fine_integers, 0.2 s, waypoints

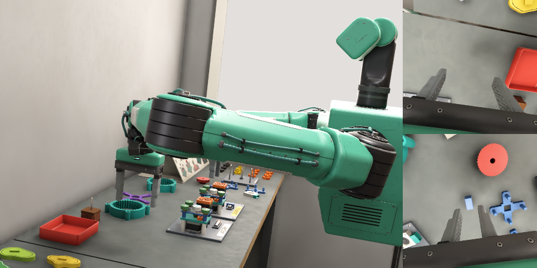R 531 -516 59, 0 0 -100, -25 -97 0, 28. L 578 161 129, 0 0 -100, 100 0 0, 80. Base. Camera 155 1282 493, 24 -96 -15, -96 -25 10
53080,-51579,5918,31160,-3919,11,2790,57789,16057,12863,22207,22193,76,8005,0,0,0

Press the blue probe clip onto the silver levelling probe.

53073,-51482,5184,31148,-3909,60,2790,57766,16056,12872,22200,22184,53,8005,0,1,-1
